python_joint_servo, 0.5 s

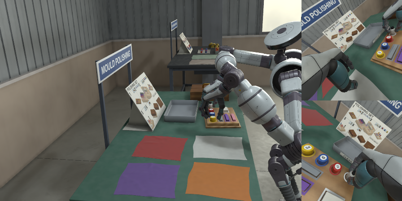R joints 134 9 -92 118 60 -86 91, 564 238 67, 0 -1 -100, 94 34 -1, 17, tips 22 39 154, 30 79 155, 5 74 155. L joints 17 60 61 122 83 -100 -2, 463 599 137, 0 -1 -100, -98 17 0, 42, tips 21 -26 153, 30 -89 155, 5 -89 154. Torso joints 292. Base. Camera 111 2077 733, 41 -85 -31, -91 -42 -6
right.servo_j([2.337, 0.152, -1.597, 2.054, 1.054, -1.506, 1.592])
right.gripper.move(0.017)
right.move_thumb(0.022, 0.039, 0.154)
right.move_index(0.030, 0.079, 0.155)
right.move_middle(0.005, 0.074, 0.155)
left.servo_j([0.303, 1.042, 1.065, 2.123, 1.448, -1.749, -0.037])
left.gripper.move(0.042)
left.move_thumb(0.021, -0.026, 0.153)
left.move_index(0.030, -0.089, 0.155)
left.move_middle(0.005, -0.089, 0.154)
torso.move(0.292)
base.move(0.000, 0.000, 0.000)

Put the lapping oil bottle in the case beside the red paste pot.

right.servo_j([2.330, 0.152, -1.603, 2.055, 1.044, -1.504, 1.595])
right.gripper.move(0.002)
right.move_thumb(0.021, 0.047, 0.152)
right.move_index(0.029, 0.074, 0.154)
right.move_middle(0.006, 0.072, 0.154)
left.move_index(0.030, -0.090, 0.155)
left.move_middle(0.006, -0.088, 0.154)
